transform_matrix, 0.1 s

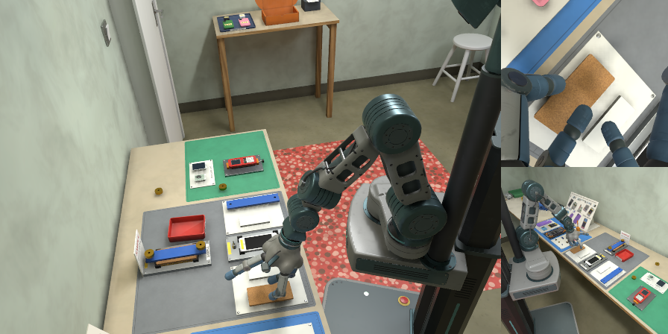R 357 289 66, 31 14 -94, 41 -91 0, 68, tips 0 -43 157, 119 0 143, 0 44 158, -1 0 148. Base. Camera 147 935 1004, 27 -74 -62, -96 -28 -8
matrix: 0.854 0.415 0.315 0.357 0.389 -0.910 0.143 0.289 0.346 0.000 -0.938 0.066; gripper: 0.068; thumb: 0.000 -0.043 0.157; index: 0.119 0.000 0.143; middle: 0.000 0.044 0.158; ring: -0.001 0.000 0.148
base: 0.000 0.000 0.000

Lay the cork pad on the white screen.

matrix: 0.852 0.414 0.320 0.356 0.388 -0.910 0.146 0.293 0.351 0.000 -0.936 0.065; gripper: 0.067; index: 0.118 0.000 0.143; ring: 0.010 0.000 0.140
